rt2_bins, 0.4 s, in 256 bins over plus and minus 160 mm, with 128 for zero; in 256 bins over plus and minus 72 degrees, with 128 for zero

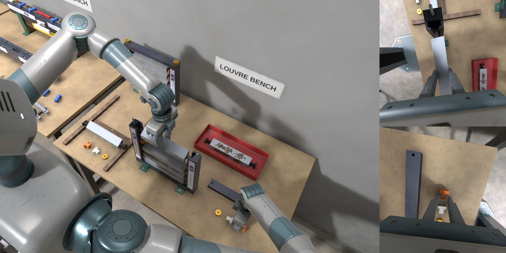R 455 -430 785, 0 0 -100, -100 -1 0, 30. L 488 -46 1000, 0 -1 -100, 100 0 0, 35. Base. Camera 0 -437 1902, 54 31 -79, 53 -84 3

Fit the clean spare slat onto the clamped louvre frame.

0 128 128 128 128 128 128 196 128 129 102 128 128 128 254 128 128 128
